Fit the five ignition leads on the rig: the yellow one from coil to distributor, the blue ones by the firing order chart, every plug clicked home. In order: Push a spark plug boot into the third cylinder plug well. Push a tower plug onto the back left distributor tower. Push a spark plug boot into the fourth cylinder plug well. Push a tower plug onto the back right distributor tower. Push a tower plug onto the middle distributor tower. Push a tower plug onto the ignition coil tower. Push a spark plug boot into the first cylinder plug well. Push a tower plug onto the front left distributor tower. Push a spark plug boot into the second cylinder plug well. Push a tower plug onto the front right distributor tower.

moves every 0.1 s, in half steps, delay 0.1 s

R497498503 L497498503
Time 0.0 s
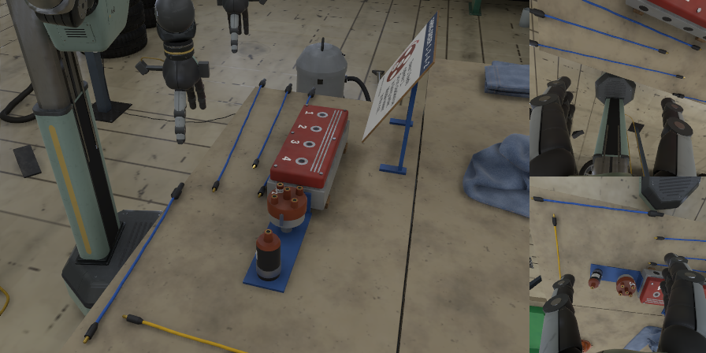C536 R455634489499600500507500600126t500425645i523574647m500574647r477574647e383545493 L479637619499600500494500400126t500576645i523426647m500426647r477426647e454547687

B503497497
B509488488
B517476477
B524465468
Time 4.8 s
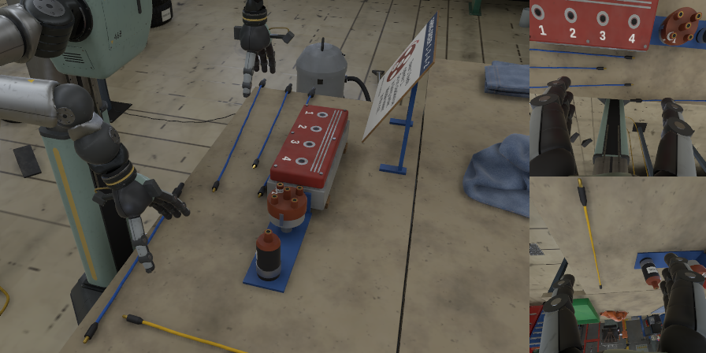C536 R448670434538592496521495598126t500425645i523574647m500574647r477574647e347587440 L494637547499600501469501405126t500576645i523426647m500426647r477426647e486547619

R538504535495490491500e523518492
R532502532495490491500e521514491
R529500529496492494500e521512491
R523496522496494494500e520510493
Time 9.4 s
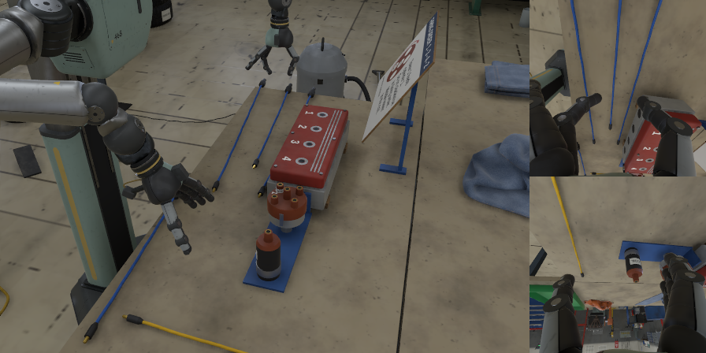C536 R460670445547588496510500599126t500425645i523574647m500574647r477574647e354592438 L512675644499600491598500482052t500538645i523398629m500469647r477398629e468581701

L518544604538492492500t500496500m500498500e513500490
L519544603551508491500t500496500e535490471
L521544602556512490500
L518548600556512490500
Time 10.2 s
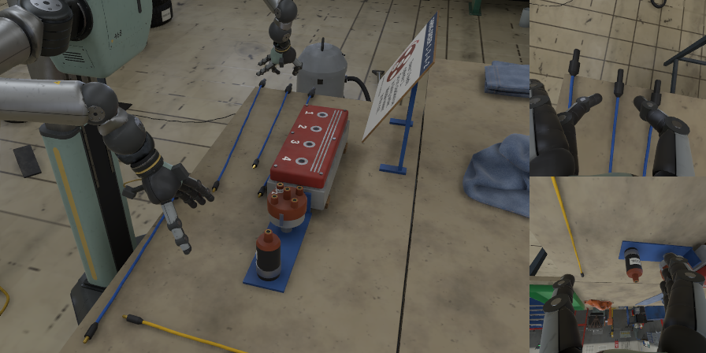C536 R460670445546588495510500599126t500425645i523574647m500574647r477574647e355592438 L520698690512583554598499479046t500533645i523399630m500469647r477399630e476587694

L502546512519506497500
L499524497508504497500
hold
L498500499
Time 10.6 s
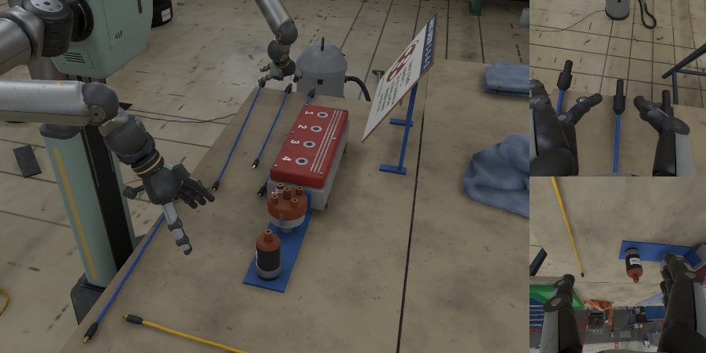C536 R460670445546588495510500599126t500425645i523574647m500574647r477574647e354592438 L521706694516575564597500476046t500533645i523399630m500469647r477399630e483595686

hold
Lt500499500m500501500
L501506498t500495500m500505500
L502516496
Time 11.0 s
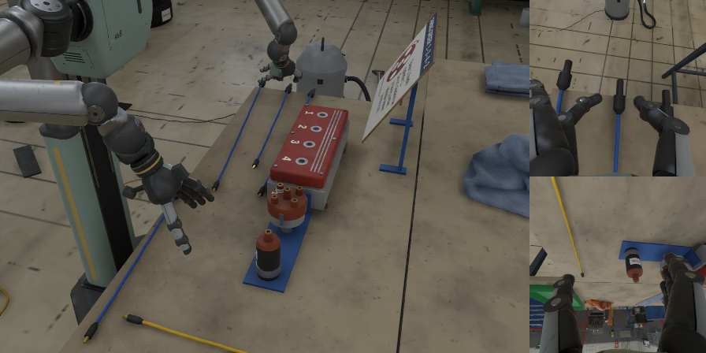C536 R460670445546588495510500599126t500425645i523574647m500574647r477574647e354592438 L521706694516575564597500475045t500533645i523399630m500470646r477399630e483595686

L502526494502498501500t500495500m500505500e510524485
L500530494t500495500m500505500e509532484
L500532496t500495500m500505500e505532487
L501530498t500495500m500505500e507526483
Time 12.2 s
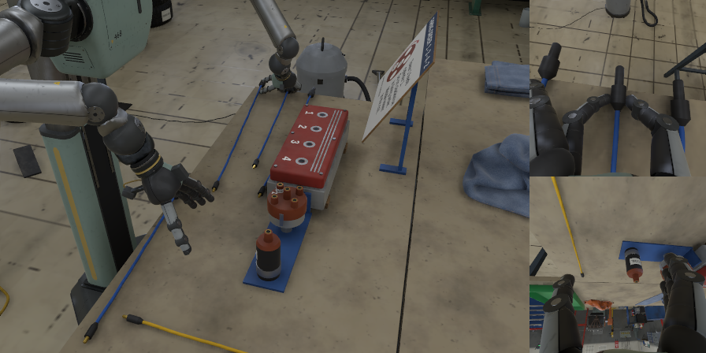C536 R460670445546588496510500599126t500425645i523574647m500574647r477574647e354592438 L522717692516575565597500476018t500519645i523399631m500484647r477399630e486604681

Lt500470484i500507506m500542472r500507506
Lt500469483i500508506m500544469r500508507
Lr500509507
Li500506504
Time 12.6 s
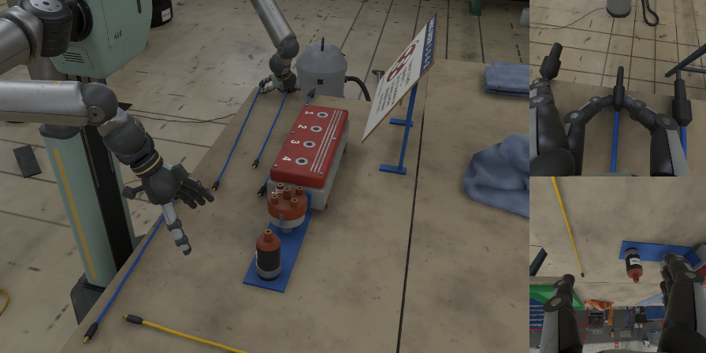C536 R460670445546588496510500599126t500425645i523574647m500574647r477574647e355592438 L522717692515575565597501476008t500515643i523407637m500488645r477402633e486604680

L500498500i500507504m500541470
L498480499
L498458495495498496500i500507504r500508506
L490436472486498498500t500474485i500507504m500539472r500505503
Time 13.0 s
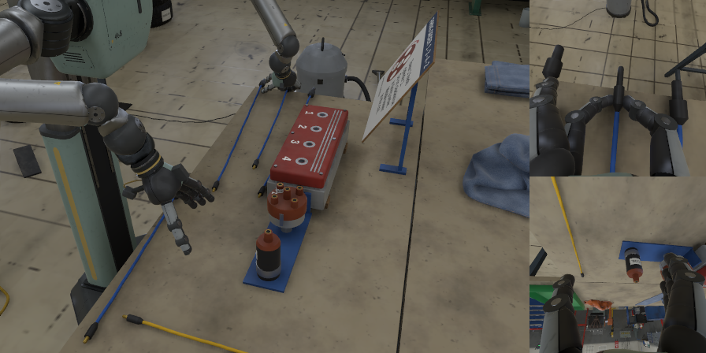C536 R460670445546588496510500599126t500425645i523574647m500574647r477574647e355592438 L522714691515575564597501476008t500514643i523413641m500489645r477408638e486603681

L478424448478498502500t500479490i500507504m500533480r500504503
L473426429473496502500t500485493i500507503m500525486r500504503
L469436416469494502500t500484493i500504502m500526485r500504503
L467446411468496504500t500481491m500531482r500501500e481472520
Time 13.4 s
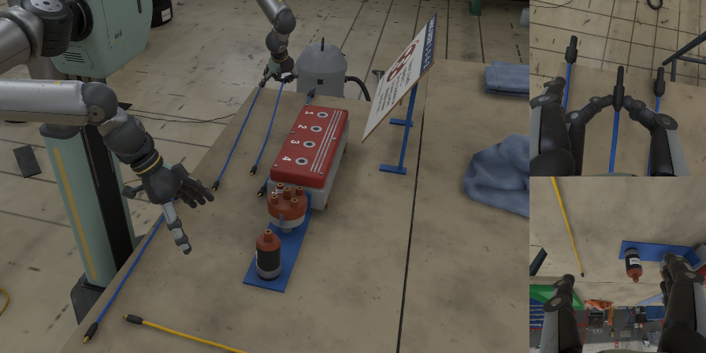C536 R460670445547588495510500599126t500425645i523574647m500574647r477574647e354592438 L518699679513585551598497479009t500515643i523421645m500488645r477412641e480594690

L468452409468496504500t500478489i500501500m500535478r500499499e485476516
L467454407466494504500t500474486m500539473e486478514
L467456407465494505500t500472484m500542469r500502501e491472507
L472456404465496505500e495472502
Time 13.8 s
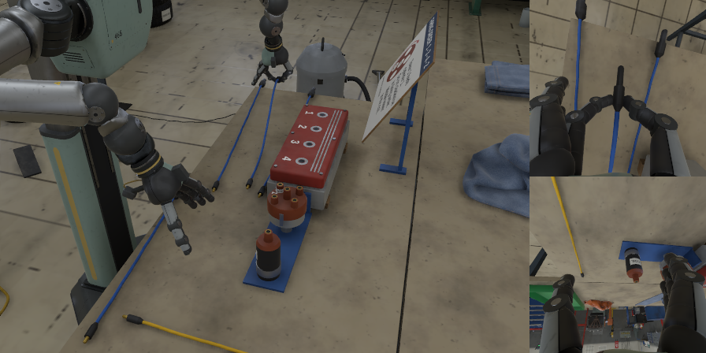C536 R460670445546588496510500599126t500425645i523574647m500574647r477574647e355592438 L510688656509596526599495484009t500515643i523423645m500488645r477413641e475587695

L477458402468496504500e501480498
L483462403468496504500m500541470r500503501e501488498
L491464399465496505500e504492495
L502466399465496505500r500502501e507494492
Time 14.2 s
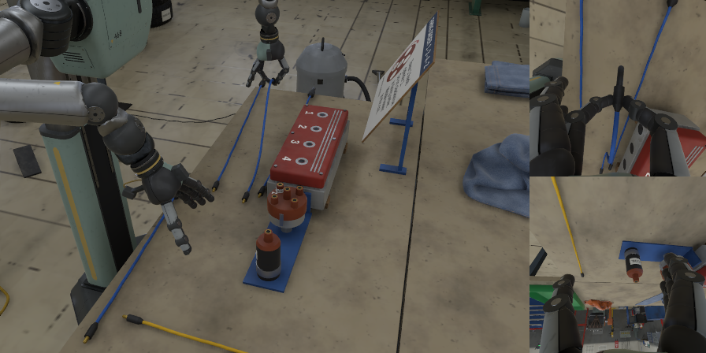C536 R460671445546588496510500599126t500425645i523574647m500574647r477574647e355592438 L507681636507600506599494488008t500514643i523423645m500488645r477417643e475584695

L509466398466496504500r500504502e512494486
L515472400466496504500e515500484
L522472399466496504500e517506485
L527476401466496504500
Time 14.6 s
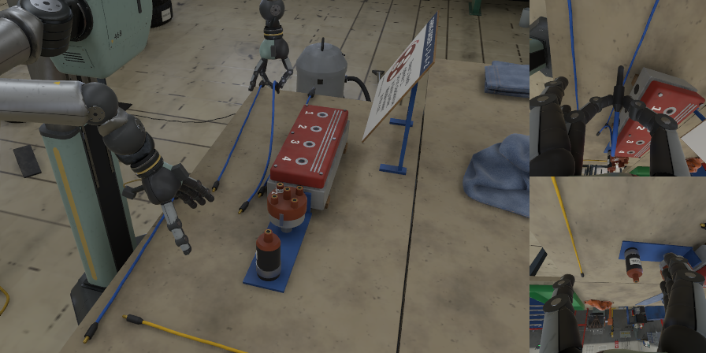C536 R460670445547588496510500599126t500425645i523574647m500574647r477574647e355592438 L509674614504598482600494492008t500514643i523423645m500488645r477421645e477583692

L531480402466496504500
L535478402464496503500
L535478402464496503500
L535480404466496504500
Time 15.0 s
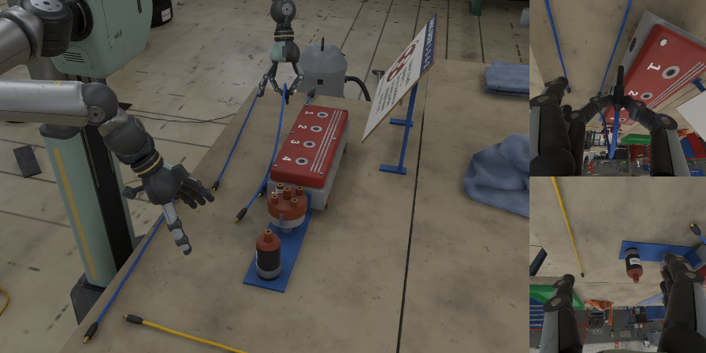C536 R460670445546588496510500599126t500425645i523574647m500574647r477574647e355592438 L516669591502591458600496497008t500514643i523423645m500488645r477421645e482586687

L535482404466496504500
L535484404467494502500e524520467
L534488401467494502500e525524459
L530496404469496502500e527532455
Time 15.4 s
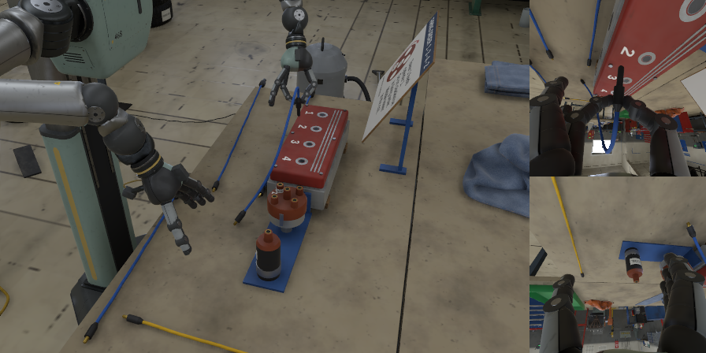C536 R460670445546588495510500599126t500425645i523574647m500574647r477574647e354592438 L524665569502578438600498501008t500514643i523423645m500488645r477421645e487590680

L527506412473496502500
L517516438483496500500
L506520464492498499500
L501514487t500474486m500540472r500501500
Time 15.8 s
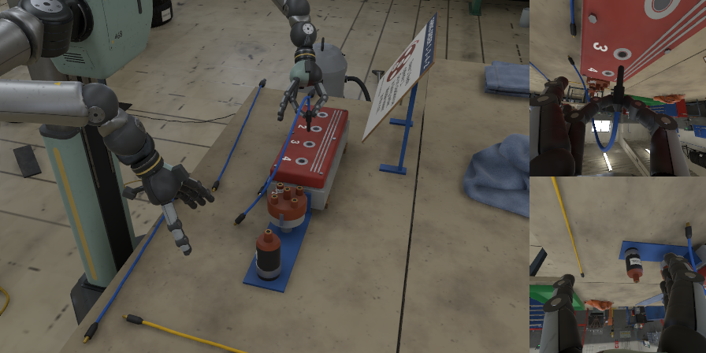C536 R460670445546588496510500599126t500425645i523574647m500574647r477574647e354592438 L529667552502568427600500503008t500514643i523423645m500488645r477421645e492596670

L498504499498500499500t500480490i500502501m500533479r500503501
Lt500485494i500505502m500526486r500504502
L498500504498500499500t500490496i500503501m500520490
Lt500489496i500501500r500501500
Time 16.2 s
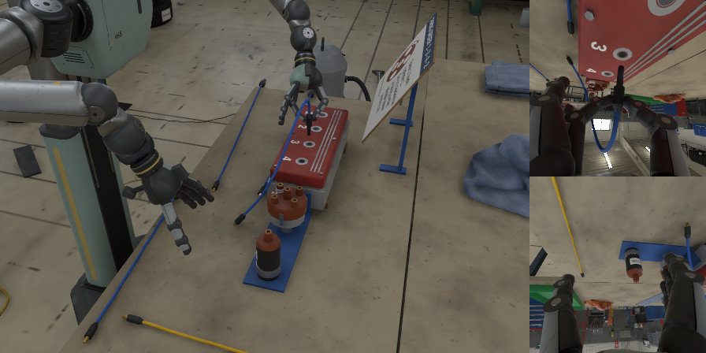C536 R460670445546588496510500599126t500425645i523574647m500574647r477574647e354592438 L529668551503567426600500503009t500515643i523426646m500488645r477424646e493598669

R499498502 Li500498499r500499499
L499502502497500501500
L501514503492500503500i500497499r500498499
L503522503490500504500
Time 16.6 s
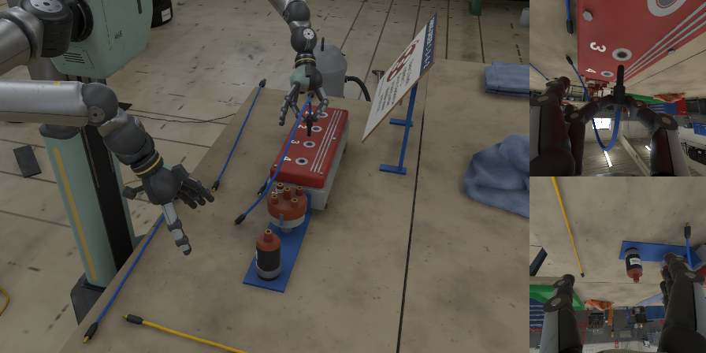C536 R460670445546588496510500599126t500425645i523574647m500574647r477574647e354592438 L530669551502566425600500503011t500516644i523425646m500488645r477424646e493598669

L503526503490500504500
L501522503
L499518502497500501500
L500512500
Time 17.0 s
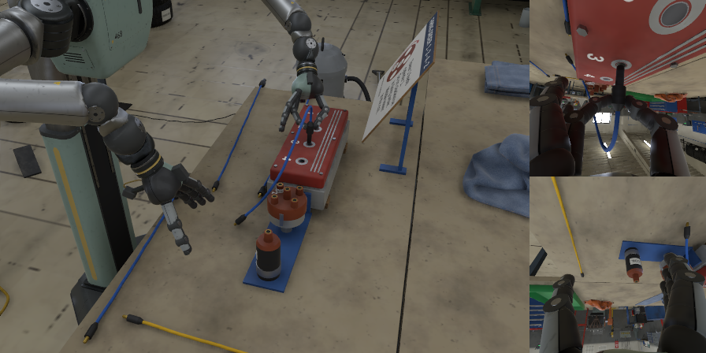C536 R460670445546588496510500599126t500425645i523574647m500574647r477574647e354592438 L530674551500562421600503503012t500517644i523423645m500487646r477424646e492603669

L497512501
L497508503
L498504504
hold
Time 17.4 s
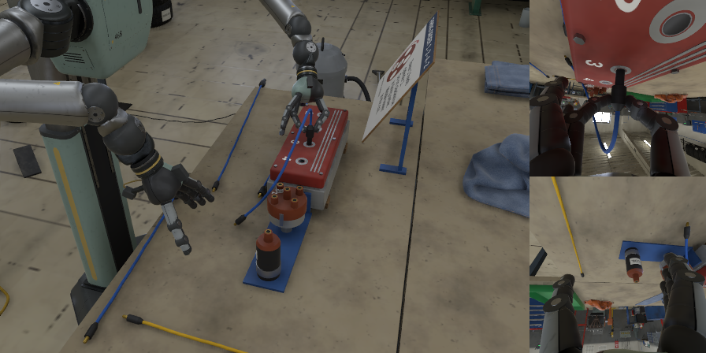C536 R460670445546588496510500599126t500425645i523574647m500574647r477574647e354592438 L530677551500561421600503503015t500518645i523423645m500485646r477424646e492605669

hold
hold
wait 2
L497496503
L497494503
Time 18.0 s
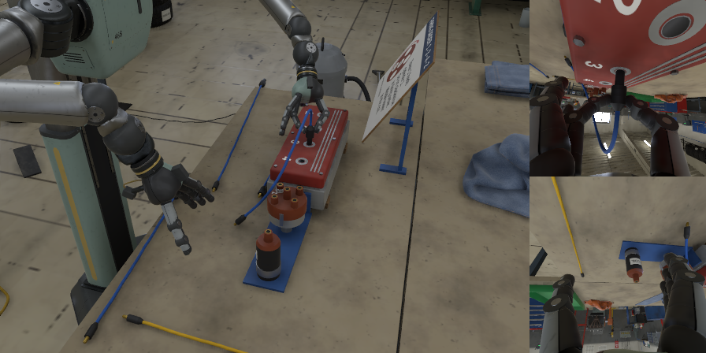C536 R460670445546588496510500599126t500425645i523574647m500574647r477574647e354592438 L530677551500561421600503503016t500518645i523423645m500485646r477424646e492605669

hold
hold
hold
L498506504499500502500
L498514504
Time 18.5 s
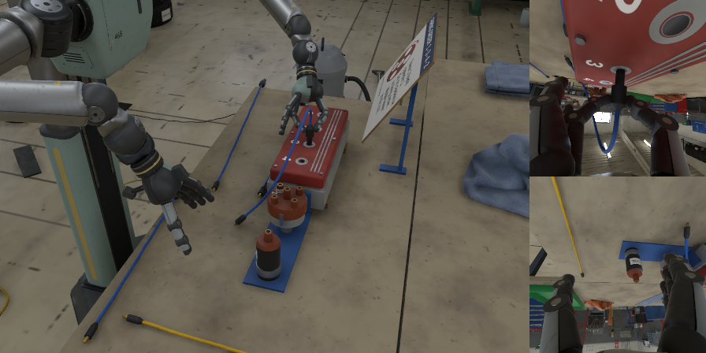C536 R460670445546588496510500599126t500425645i523574647m500574647r477574647e354592438 L530677551500561421600503503016t500518645i523423645m500485646r477424646e492605669

L497520501500500504500
L497524501t500483493i500499500m500526487r500499500
L497528503500500504500t500479491m500531484
L497528503t500476489m500535480
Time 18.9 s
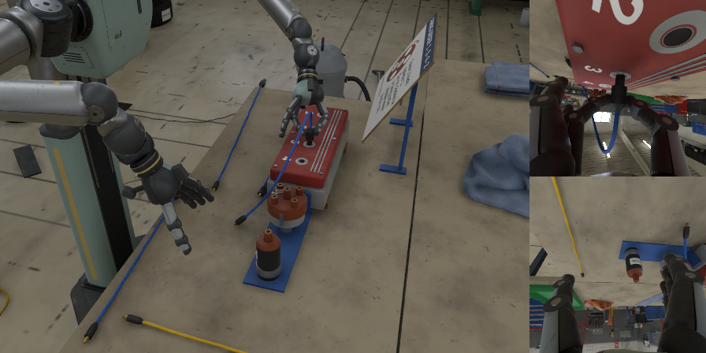C536 R460670445547588496510500599126t500425645i523574647m500574647r477574647e354592438 L530680551499561421600505503016t500518645i523423645m500485646r477423645e492606668

L496534505t500474487m500539476
L495542507t500471485m500542472
L496540505t500469482m500545468
L496530505
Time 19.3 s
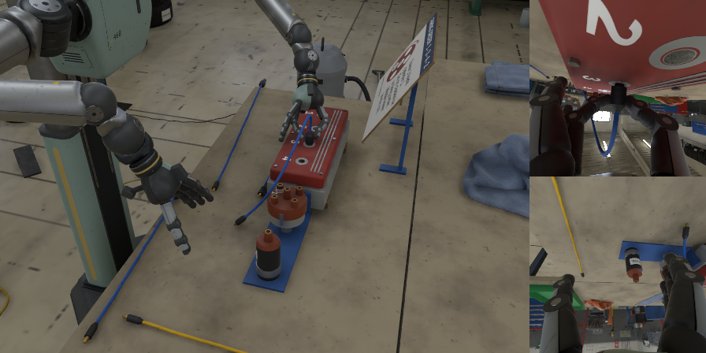C536 R460670445547588496510500599126t500425645i523574647m500574647r477574647e355592438 L530683551499560420600506503015t500518644i523422645m500485646r477422645e492609667

L495526507
L495526507
hold
hold
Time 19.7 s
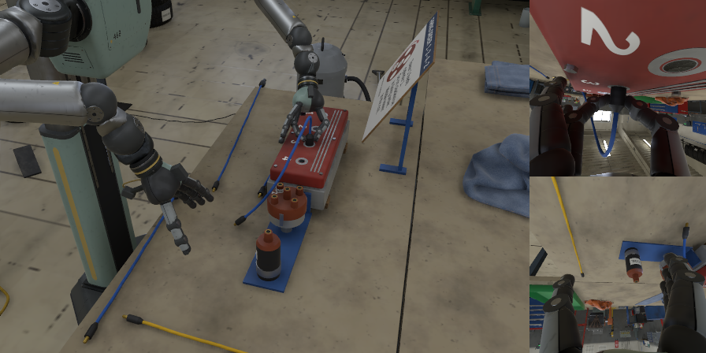C536 R460670445547588496510500599126t500425645i523574647m500574647r477574647e355592438 L531684550499560420600506503015t500517643i523421645m500484646r477423645e492609666

L497516507
L498506506
L498498506
L500492506e503488499
L500492504
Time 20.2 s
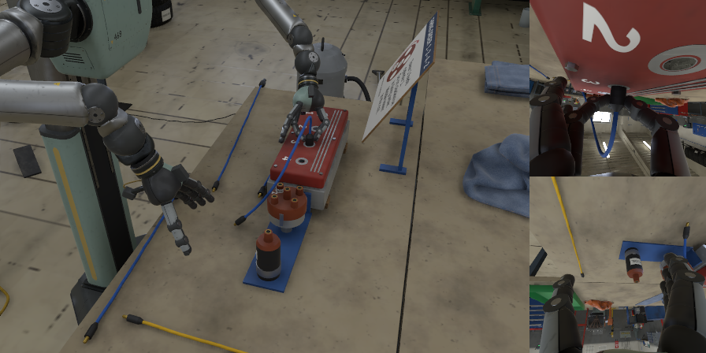C536 R460670445546588496510500599126t500425645i523574647m500574647r477574647e355592438 L531684550498561421600506503015t500517643i523422645m500484646r477423645e492609666

L500492504
hold
hold
hold
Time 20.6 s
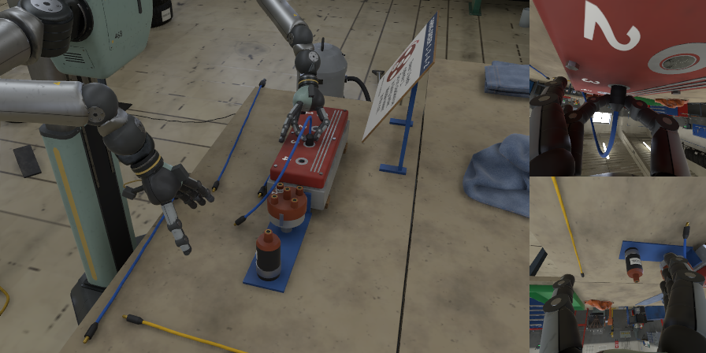C536 R460670445546588496510500599126t500425645i523574647m500574647r477574647e354592438 L531684550498561421600507503015t500517643i523422645m500484646r477423645e492608666

Ri500505498r500505498
Ri500514493r500514493
Ri500523487r500523487
hold
Ri500513491r500513491
Ri500509493r500509493
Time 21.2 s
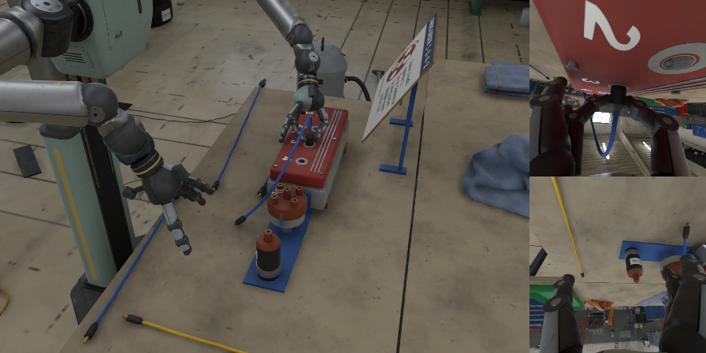C536 R460670445546588496510500599126t500425645i523593637m500574647r477593637e354592438 L531684550498561421600507503015t500517643i523422645m500484646r477423645e492608666

hold
hold
R499500513t500502500m500499500 L500496504t500476488m500537478
R501502524501500503500t500505500m500495500 L500498504t500492497m500514495
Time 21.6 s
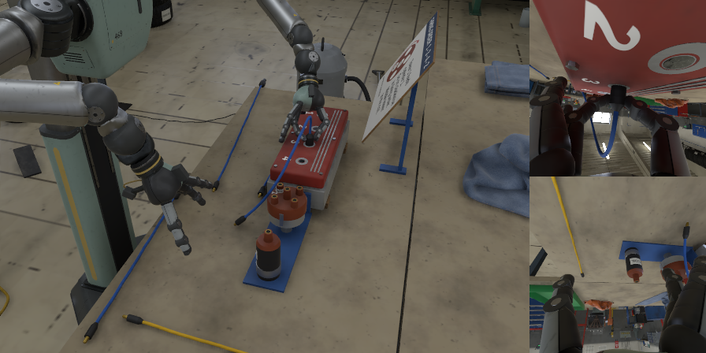C536 R460670445546588496510500599126t500424645i523602630m500574647r477602630e354592438 L531684550498561421600507503015t500517643i523422645m500484646r477423645e492608666

R505508536502500505500t500508500m500492500 Lt500501500m500501500
R509514542503502508500t500510500m500490500 L499496508m500501500
R510520545503504508500t500511500m500490500 L498482525t500501500m500500499
R507520546504502506500t500509500m500489500 L495466550502498501500
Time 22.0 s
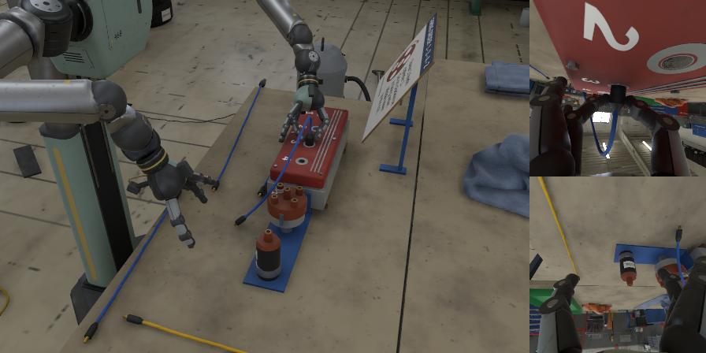C536 R461672451543590497511498599116t500432645i523602629m500565647r477602629e359594436 L531683551498561421600507503019t500519644i523422645m500482647r477423645e492608667

R505518547504502506500t500507499m500489499 L480460582506488502500t500503500m500499499
R505518547503502508500t500506499m500489499 L459466606509476504500t500507500i500491495m500493500r500491495
R506518548503502508500t500506500m500490500 L449474615513470505500t500511501i500486492m500489501r500486492
R506520548503502508500t500507500m500489500 L445480614515466506500t500512501i500484491m500489500r500486492
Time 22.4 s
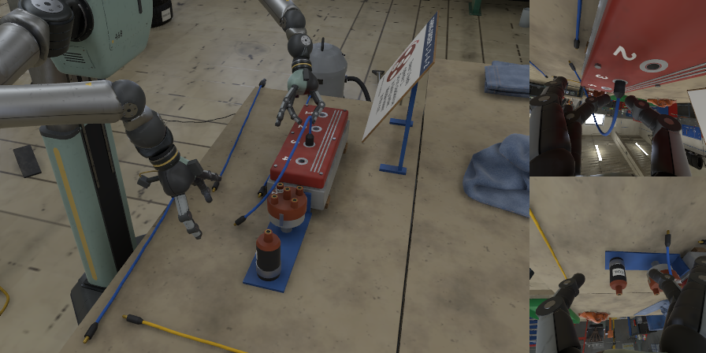C536 R463678462538593499513496599091t500442645i523602629m500551646r477602629e370599435 L526676570507565425598508516026t500522644i523418643m500479646r477419644e481601688

R506522543501502507500t500508500m500489500 L445488609514464508500i500485490r500487491
R507522542504502506500t500509500m500488500 L447492610514464508500i500489491r500489492
R508520544504502506500t500509500m500488500 L453492615517464507500i500494495r500491493
R506520543503502508500t500509500m500489500 L463492619517464507500
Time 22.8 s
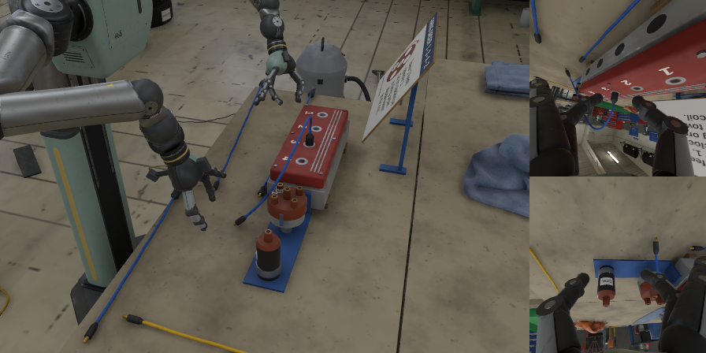C536 R465682470534594500514494599073t500449645i523602629m500540646r477602629e377603435 L516673591521573434591510540044t500531645i523402634m500470647r477405635e467598702

R506520543503502508500t500509500m500495500 L482490620517464507500r500496497
R509522542503504508500t500508500m500496500 L500490621517464507500i500497497
R509524542504504506500t500509500 L524492616517464507500
R509524541504502506500t500510500e546516510 L546492609515464506500i500498498
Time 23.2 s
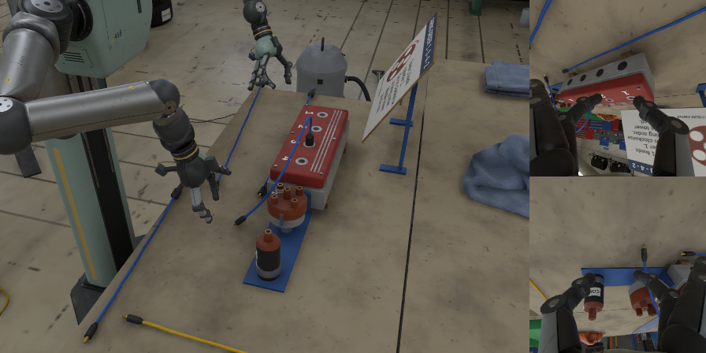C536 R467687480528596502517493598055t500458645i523602629m500531647r477602629e387608437 L512672618533581451576507564045t500532645i523399631m500469646r477398629e448594714

R509524541503502508500t500504499m500494499 L556490602515464506500i500496496
R509522541503502508500t500514497i500498502m500477493r500498502 L556490592515468506500i500496496
R508524540504502506500t500502500i500500499m500501500r500500499 L541494564511476505500
R510526539504502506500t500504500m500500501 L525498540507484503500i500497498
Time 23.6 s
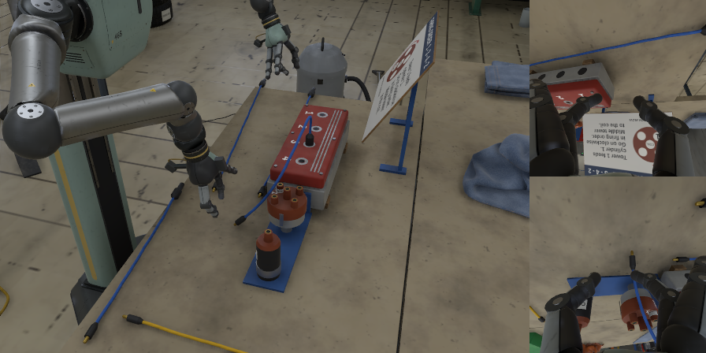C536 R469692489523597504519491598038t500467645i523602630m500523645r477602630e397612439 L523670640540587470557502582045t500532645i523400632m500469646r477398629e444593715

R512530535504502506500t500499501m500512503e546512519 L510498519
R514532529504502506500i500504496r500504496e544504518 Li500497497
R518532520502502505500i500504496r500504496e538508518 L498500499
R517532511502502505500i500504496r500504496e530514516 Li500499499
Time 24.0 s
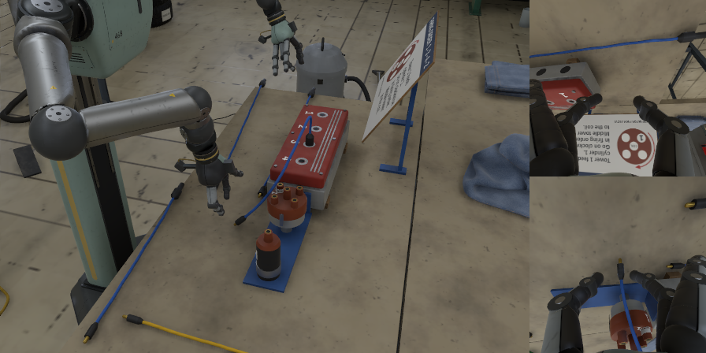C536 R472699496518598507521489597039t500470645i523599633m500526646r477599633e406615443 L526670646540588475551500586045t500532645i523398630m500469646r477398629e445593715

R513524505
R509514499
hold
Ri500504496r500504496
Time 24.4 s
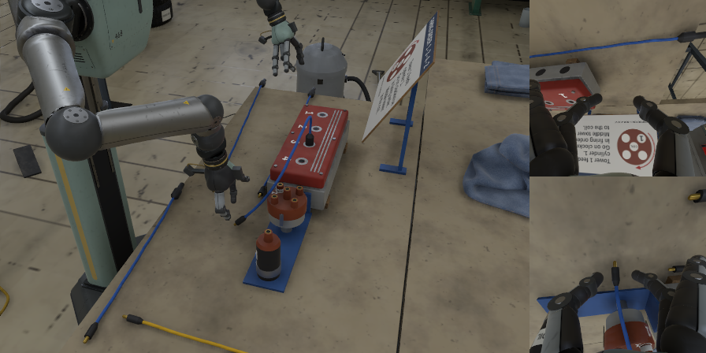C536 R476704498516598507522489597041t500469645i523599633m500528646r477598633e411617445 L527670646540588476551500586045t500532645i523397629m500469646r477398629e445593715

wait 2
Ri500504496r500504496
R498500499
hold
R497500497 L497498497
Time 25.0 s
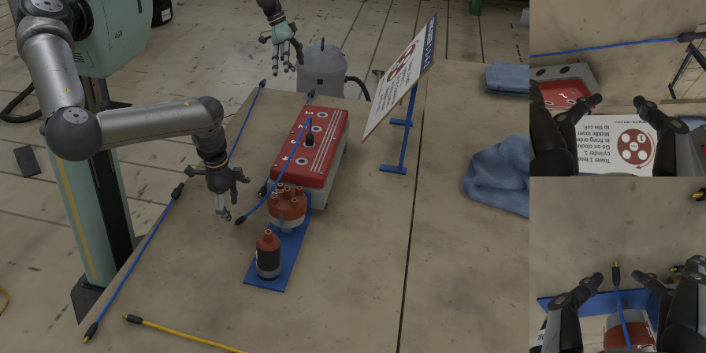C536 R476705498516598507522489597041t500469645i523598633m500528646r477598633e411617445 L527670646540588476551500586045t500532645i523397629m500469646r477398629e445593715

Ri500504496r500504496
R498500499
hold
hold
R503506497500498500500t500503500i500505496m500497500r500505496
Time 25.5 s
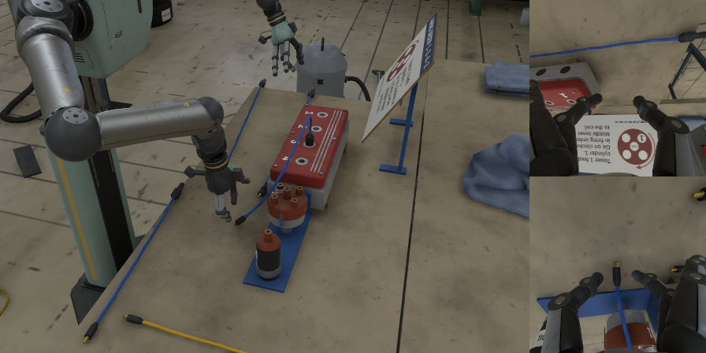C536 R476705498516598507522489597041t500469645i523598633m500528646r477598633e410617445 L526670645540588476551500586045t500532645i523397629m500469646r477398629e446593715

R509512495501496503500t500505500m500496500
R513516494501496503500m500496500
R517518494501496503500t500505500m500496500
R515522495501496503500t500505500m500496500
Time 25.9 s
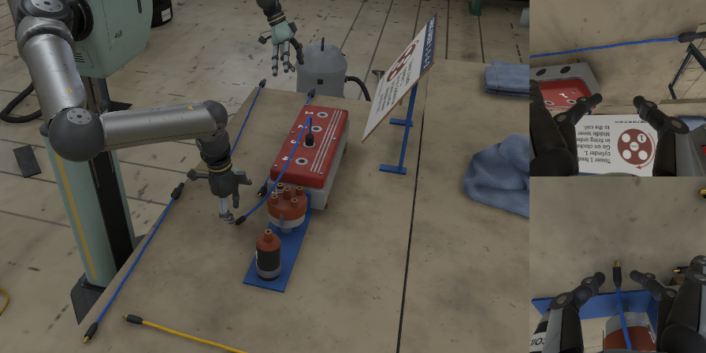C536 R478708497514599508520489597033t500473645i523601631m500525646r477601631e413618447 L526670645540588476551500586045t500532645i523397629m500469646r477398629e446593715

R512522496501496503500t500505500m500496500
R510516497t500505500m500496500
R508508497t500505500m500496500
R503504499t500505500m500496500
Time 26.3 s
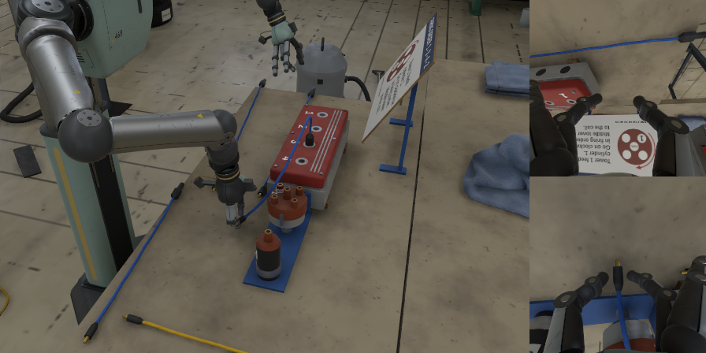C536 R481712496512599509518489598025t500478645i523602630m500521646r477602630e415620449 L527670645540588476551500586045t500532645i523397629m500469646r477398629e446593715

Rt500505500m500496500
Rt500505500m500496500
Rt500505500m500496500
Rt500505500m500496500
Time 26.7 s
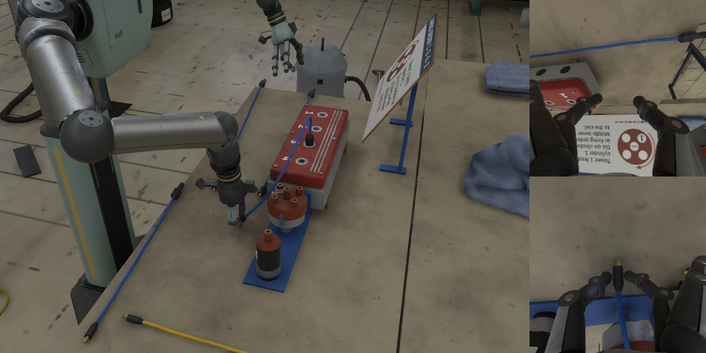C536 R481713496512599509518489598014t500484645i523602630m500516646r477602630e415620449 L526670645540588476551500586045t500532645i523397629m500469646r477398629e446593715

Rt500501500m500500501
Rt500511495i500499500m500482492r500499500
Rt500522488i500497503m500465479r500497503
Rt500531481i500494505m500455467r500494505
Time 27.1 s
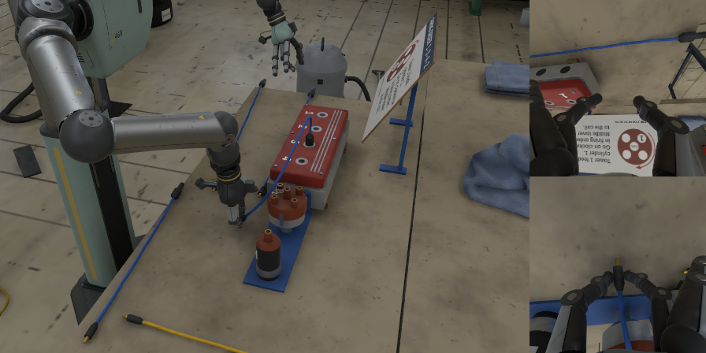C536 R482713496512599509518489598009t500486645i523600631m500514646r477600631e415620449 L526670646540588476551500586045t500532645i523397629m500469646r477398629e446593715

Ri500493505r500493505
R498494499i500493505r500493505
R498476499i500493505r500493505
R497452501499498497500i500493504r500493504
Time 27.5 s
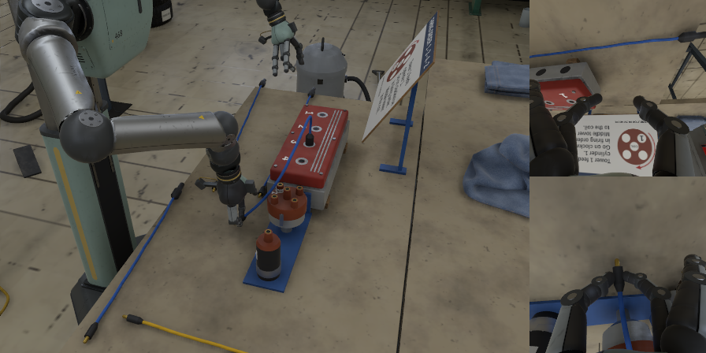C536 R481712496512599509518489598007t500488644i523592638m500513646r477592638e415619448 L527670645540588476551500586045t500532645i523397629m500469646r477398629e446593715

R488424508497496486500i500493504r500493504
R479406515495494474500
R474398522493494469500i500494503r500494503
R477400525492494467500e466462478
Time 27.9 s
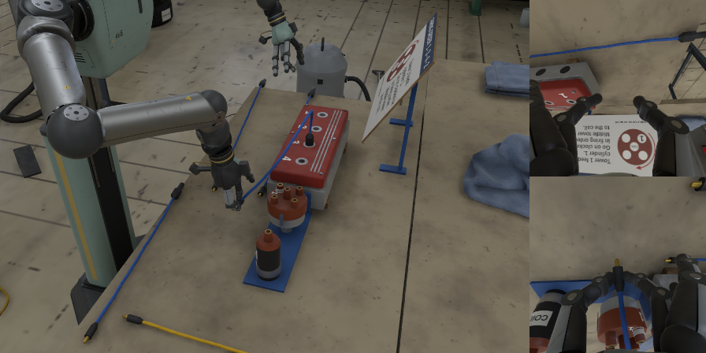C536 R480698498522597508514489598007t500488644i523585642m500513646r477585642e410615444 L527670645540588476551500586045t500532645i523397629m500469646r477398629e446593715

R508410518492492467500i500495502r500495502
R544422509494492467500i500496502r500496502
R573440495494492467500
R588456486492492467500
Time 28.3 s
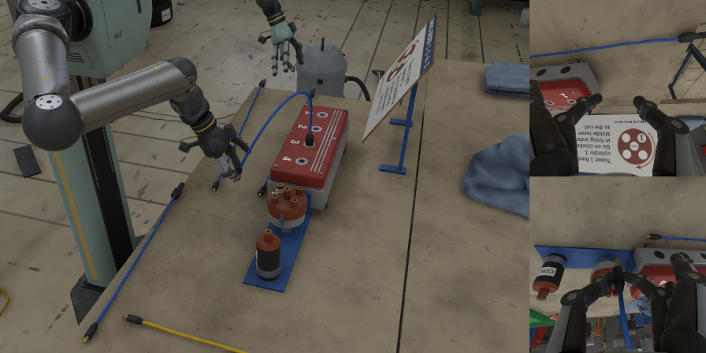C536 R482678502546589504506492600007t500488644i523580644m500513646r477580644e405608441 L526670646541588476551500586045t500532645i523397629m500469646r477398629e446593715

R594468480492492467500
R594478480494494467500
R592492481493494469500e500520504
R584504484493494474500
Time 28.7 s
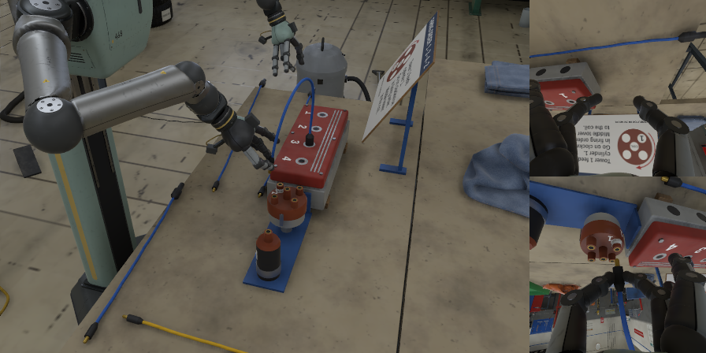C536 R503670498565576503499497600007t500488644i523578645m500513646r477578645e405610441 L527670645540588476551500586045t500532645i523397629m500469646r477398629e446593715

R559514492496496483500
R531520498
R511514500
R500504500
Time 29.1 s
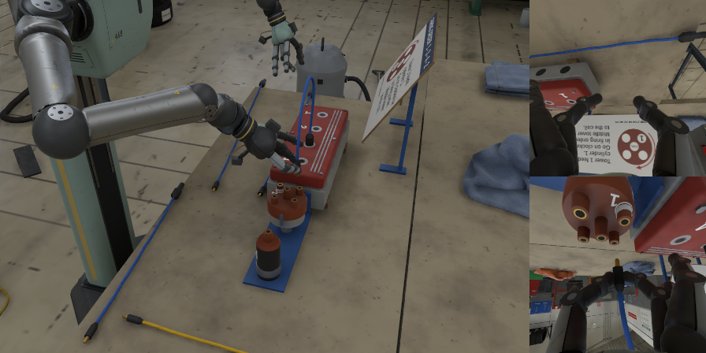C536 R517672496574567502496501600007t500488644i523578645m500513646r477578645e407614443 L527670645540588476551500586045t500532645i523397629m500469646r477398629e446593715

hold
R496498498501500498500
hold
hold
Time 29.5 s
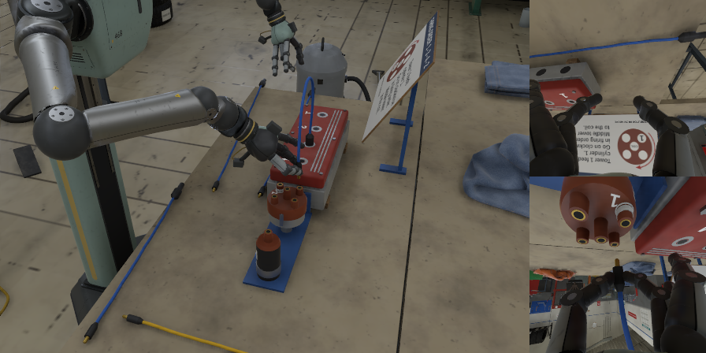C536 R518673496574567503496500600007t500488644i523578645m500513646r477578645e406615443 L526670645541588476551500586045t500532645i523397629m500469646r477398629e446593715

hold
hold
R497498501
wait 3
R500508496503500503500
R502518494507500505500
